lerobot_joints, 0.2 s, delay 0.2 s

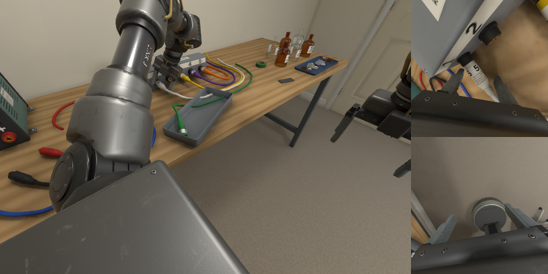R joints 139 -13 -130 79 -44 55 -172, 518 40 951, 0 0 -100, 0 -100 0, 110. L joints -47 139 -14 67 -62 42 -53, 382 750 855, -36 27 -89, 49 -76 -43, 68. Torso joints 527. Camera 101 65 1227, 44 57 -70, 79 -62 0
{"right_j1.pos": 138.7, "right_j2.pos": -13.1, "right_j3.pos": -130.1, "right_j4.pos": 79.0, "right_j5.pos": -44.3, "right_j6.pos": 55.5, "right_j7.pos": -172.0, "right_grip.pos": 100, "left_j1.pos": -47.3, "left_j2.pos": 139.3, "left_j3.pos": -14.0, "left_j4.pos": 66.8, "left_j5.pos": -62.0, "left_j6.pos": 42.5, "left_j7.pos": -53.5, "left_grip.pos": 62, "t1.pos": 527.4}

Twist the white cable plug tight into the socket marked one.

{"right_j1.pos": 138.8, "right_j2.pos": -13.1, "right_j3.pos": -130.0, "right_j4.pos": 79.1, "right_j5.pos": -44.4, "right_j6.pos": 55.5, "right_j7.pos": -171.9, "right_grip.pos": 100, "left_j1.pos": -33.4, "left_j2.pos": 139.9, "left_j3.pos": -13.5, "left_j4.pos": 74.5, "left_j5.pos": -63.6, "left_j6.pos": 39.0, "left_j7.pos": -51.2, "left_grip.pos": 62, "t1.pos": 527.3}
